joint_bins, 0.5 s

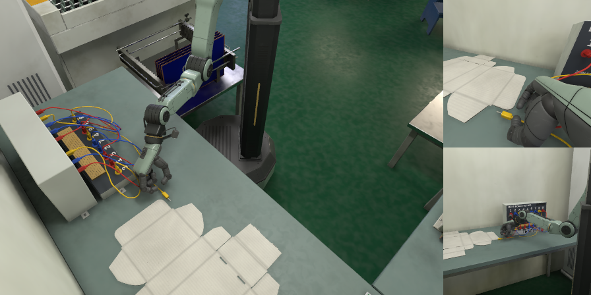R joints -68 20 83 9 -57 31, 260 658 787, -36 35 -87, 69 72 0, 7, tips 22 37 128, 24 75 129, 8 52 88, -13 49 79. Torso joints 595. Base. Camera 28 1259 1761, 1 -63 -78, -100 -2 0

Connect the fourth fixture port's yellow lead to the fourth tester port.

121 131 108 123 145 134 20 128 123 131 127 134 131 128 128 131 128 128 130 128 128 128 128
